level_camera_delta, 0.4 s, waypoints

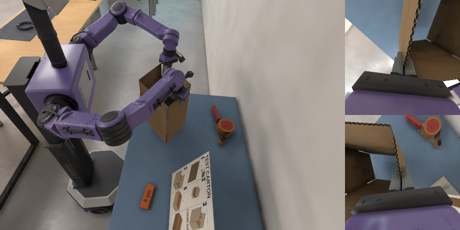R 87 730 731, 25 91 32, 81 -1 -59, 7. L 11 734 951, -6 100 -4, -79 -7 -61, 7. Base. Camera 1054, 4 76 65, 100 -6 0

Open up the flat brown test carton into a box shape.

R496552499501538501493 L523553487500507500493 B500500500
